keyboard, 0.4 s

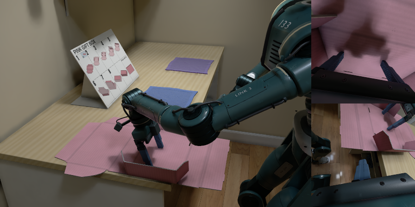R 228 623 1053, -57 68 -46, -82 -54 21, 0. L -16 624 882, 30 95 -10, 30 0 95, 110. Base. Camera 1441, -1 44 90, 100 2 0

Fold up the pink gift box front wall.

R> a4 f8 w10 k4 q3 j14 L> a4 f1 w1
